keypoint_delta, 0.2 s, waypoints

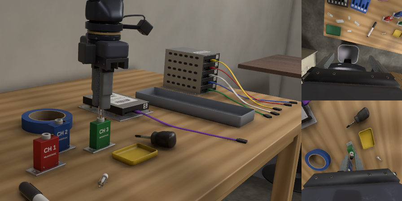R -83 209 757, 0 100 0, 57 0 -82, 18. L -119 -49 318, 0 100 0, 46 0 89, 110. Camera 308, 2 26 97, 100 -6 0

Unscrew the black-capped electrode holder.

R500500500533501506467501496 L500500499500500501500501501
